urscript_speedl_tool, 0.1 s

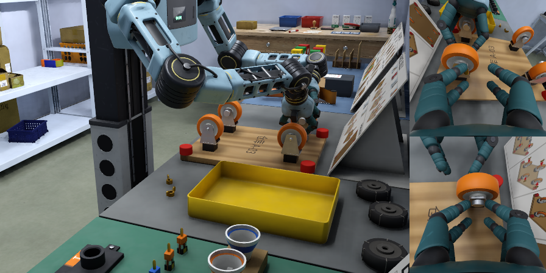R 273 395 1198, 25 77 59, 92 -1 -38, 23, tips 18 -19 131, 19 20 131, -19 19 131, -19 -19 131. L 275 380 1290, -44 49 -76, -90 -21 38, 34, tips 18 25 131, 19 -25 131, -19 -25 131, -19 25 131. Base. Camera 1316, 0 34 94, 100 1 0

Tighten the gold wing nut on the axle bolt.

speedl(in_tool([0.000, 0.000, 0.000, 0.00, 0.00, 0.00]), a=5) # right
rq_move(205) # right
set_thumb([0.000, 0.020, 0.002]) # right
set_index([0.000, -0.024, 0.000]) # right
set_middle([0.000, -0.021, -0.002]) # right
set_ring([0.000, 0.016, 0.002]) # right
speedl(in_tool([0.000, 0.000, 0.000, 0.00, 0.00, 0.00]), a=5) # left
rq_move(177) # left
set_thumb([0.000, 0.000, 0.000]) # left
set_index([0.000, 0.000, 0.000]) # left
set_middle([0.000, 0.000, 0.000]) # left
set_ring([0.000, 0.000, 0.000]) # left
set_base([0.000, 0.000, 0.00])
